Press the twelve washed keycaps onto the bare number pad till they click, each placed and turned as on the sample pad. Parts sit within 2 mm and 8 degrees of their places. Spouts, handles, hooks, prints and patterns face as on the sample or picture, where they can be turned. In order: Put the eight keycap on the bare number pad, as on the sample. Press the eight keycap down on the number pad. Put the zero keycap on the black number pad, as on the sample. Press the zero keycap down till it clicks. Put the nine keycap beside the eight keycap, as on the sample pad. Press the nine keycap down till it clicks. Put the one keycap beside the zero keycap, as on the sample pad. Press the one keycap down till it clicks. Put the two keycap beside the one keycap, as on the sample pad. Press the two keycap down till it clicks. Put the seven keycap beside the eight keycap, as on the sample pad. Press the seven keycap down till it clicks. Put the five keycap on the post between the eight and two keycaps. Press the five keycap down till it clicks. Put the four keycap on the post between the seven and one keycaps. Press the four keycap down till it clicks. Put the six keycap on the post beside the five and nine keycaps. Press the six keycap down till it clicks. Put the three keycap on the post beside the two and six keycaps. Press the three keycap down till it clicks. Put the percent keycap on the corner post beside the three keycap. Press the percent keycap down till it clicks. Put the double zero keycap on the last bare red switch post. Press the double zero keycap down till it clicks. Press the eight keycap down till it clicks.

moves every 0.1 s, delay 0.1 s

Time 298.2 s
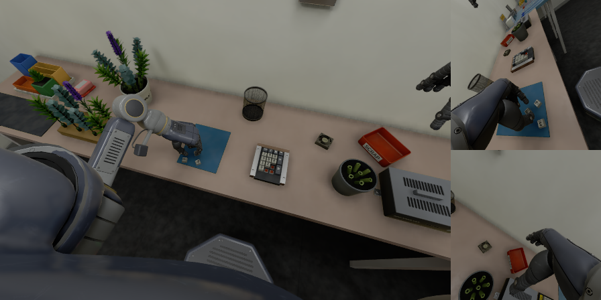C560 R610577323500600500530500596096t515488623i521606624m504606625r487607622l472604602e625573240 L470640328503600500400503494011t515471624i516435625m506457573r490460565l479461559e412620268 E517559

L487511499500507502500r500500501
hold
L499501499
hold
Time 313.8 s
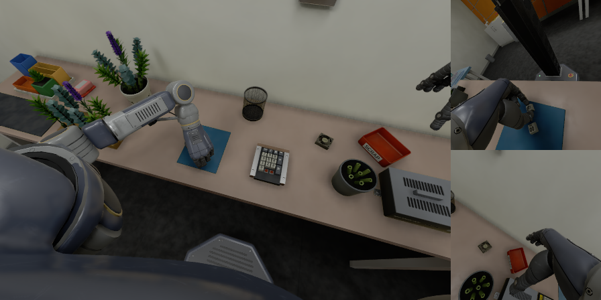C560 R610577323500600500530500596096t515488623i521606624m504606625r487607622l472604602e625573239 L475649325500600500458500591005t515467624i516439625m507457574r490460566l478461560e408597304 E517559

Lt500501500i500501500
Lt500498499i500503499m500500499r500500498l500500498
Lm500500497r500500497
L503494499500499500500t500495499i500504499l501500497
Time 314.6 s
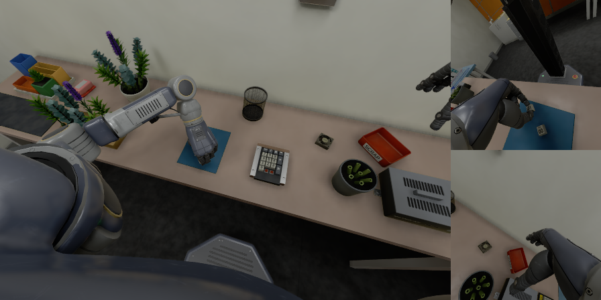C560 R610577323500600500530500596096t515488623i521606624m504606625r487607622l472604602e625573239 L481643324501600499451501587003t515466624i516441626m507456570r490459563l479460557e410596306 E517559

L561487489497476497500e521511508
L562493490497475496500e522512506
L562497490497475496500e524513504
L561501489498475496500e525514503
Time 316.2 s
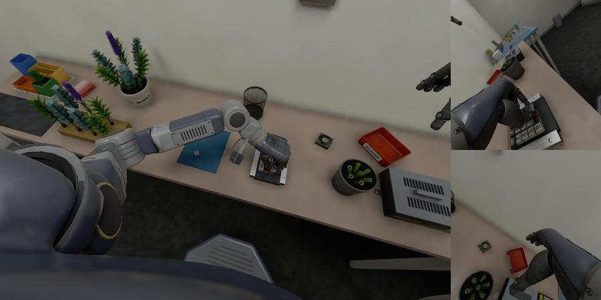C560 R609577323500600500530500596096t515488623i521606624m504606625r487607622l472604602e625573239 L538641315515599496405516528003t515466624i516441626m507456570r490459562l479460556e432607311 E517559

L498507500
L499503500
L499501499
hold
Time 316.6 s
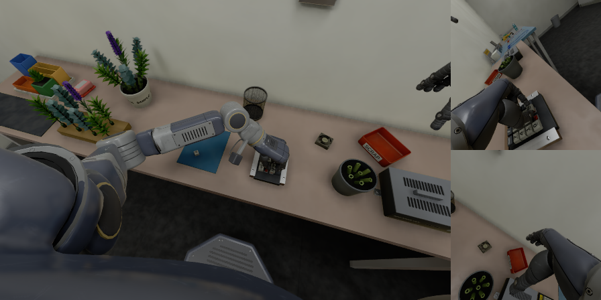C560 R609577323500600500530500596096t515488623i521606624m504606625r487607622l472604602e625573239 L538643316515599495406516529003t515466624i516441626m507456570r490459562l479460556e432607310 E517559

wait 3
Lt500498500i500502500
Lt500499500i500501500
Lt500501500i500498500
Lt500503500i500497500
Lt500504500i499496500
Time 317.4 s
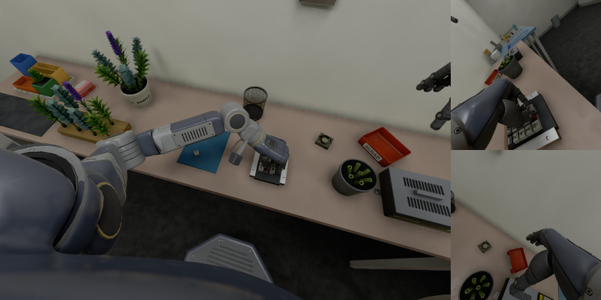C560 R609577323500600500530500596096t515488623i521606624m504606625r487607622l472604602e625573239 L538643316515599495406516529005t515468624i516440626m507456570r490459562l479460556e432608310 E517559

Lt500504500i499495500
Lt500502500m500500502r500500502l500500502
hold
Lm500501503r500500502
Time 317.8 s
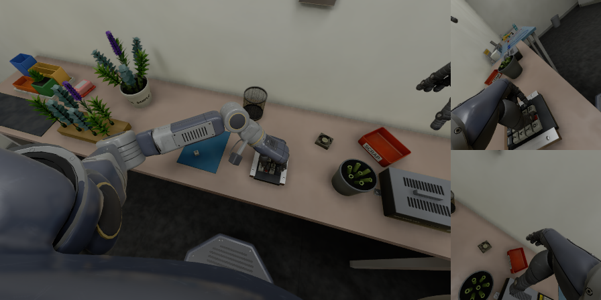C560 R609577323500600500530500596096t515488623i521606624m504606625r487607622l472604602e625573239 L538643316515599495406515529011t515471624i515435626m507456570r490459562l479460556e432608310 E517559

Lm499500502r500500502l500500502
L499497499m499500502
L499492499
L499491499i500501500m500500501r500500501
Lm500500501
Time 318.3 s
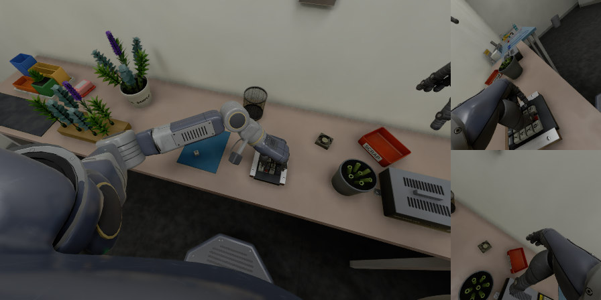C560 R609577323500600500530500596096t515488623i521606624m504606625r487607622l472604602e625573239 L538642316515599495406515529011t515471624i515434626m506457573r490459565l479461559e432607310 E517559

hold
hold
L502497499t500508500i500493500
L505494499t500510500i500490500
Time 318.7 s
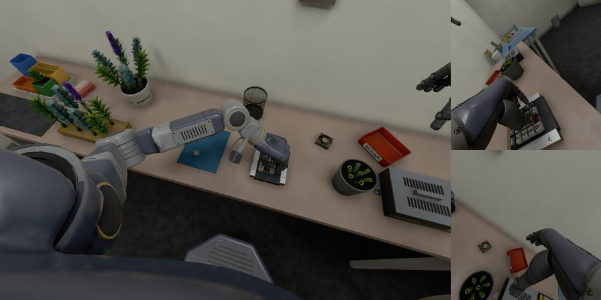C560 R609577323500600500530500596096t515488623i521606624m504606625r487607622l472604602e625573239 L538641316515599495406516529011t515472624i515435626m506457574r490459566l479461559e432607311 E517559

L510494498500499499500
L513495497
L512498497500499499500
L508500498
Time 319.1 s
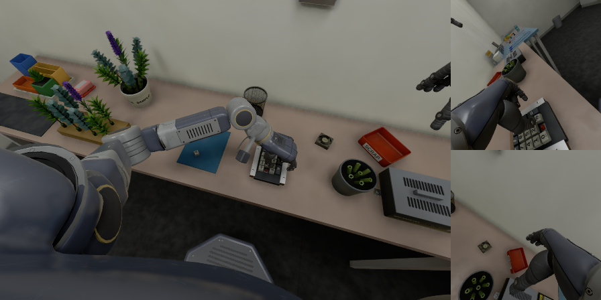C560 R609577323500600500530500596096t515488623i521606624m504606625r487607622l472604602e625573239 L542639315516599495405516528025t515481624i515425626m506457574r490459566l479461559e436606313 E517559

L503500499500499500500
hold
hold
hold
hold
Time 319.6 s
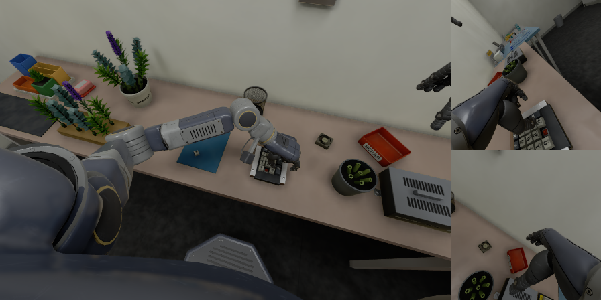C560 R609577323500600500530500596096t515488623i521606624m504606625r487607622l472604602e625573239 L544639315516599496405516527026t515481624i515425626m506457574r490459566l479461559e437606313 E517559

hold
hold
L498499499
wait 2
L499500499
hold
L499500499
L499503498
L500507498
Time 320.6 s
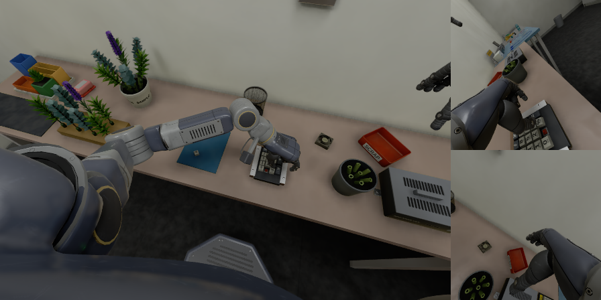C560 R609577323500600500530500596096t515488623i521606624m504606625r487607622l472604602e625573239 L544639315516599495405516527026t515481624i515425626m506457574r490459566l479461559e437606313 E517559

L500508498e500500499
L499508499
L499509500
L499512499
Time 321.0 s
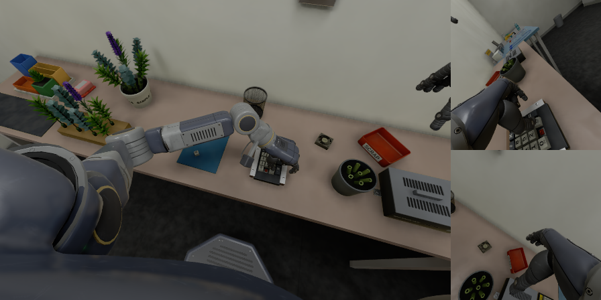C560 R609578323500600500530500596096t515488623i521606624m504606625r487607622l472604602e625573239 L544642314516599495405516527025t515481624i515425626m506457574r490459566l479461559e437607312 E517559

L499516499t500502500
L499519499
L500520499t501504501
L501521498t500506502
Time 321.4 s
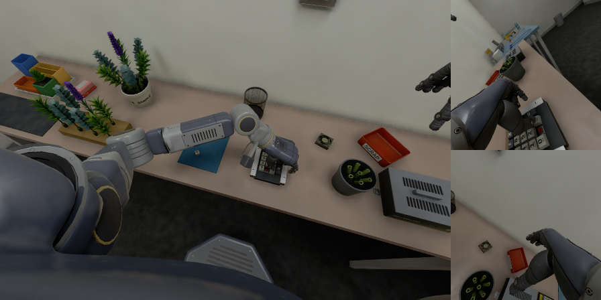C560 R610577323500600500530500596096t515488623i521606624m504606625r487607622l472604602e626573240 L545644315516599496405516527022t515478623i515425626m506457574r490459566l479461559e438607313 E517559

L501521498t500507503
Lt500508503
Lt500509504
Lt499510504
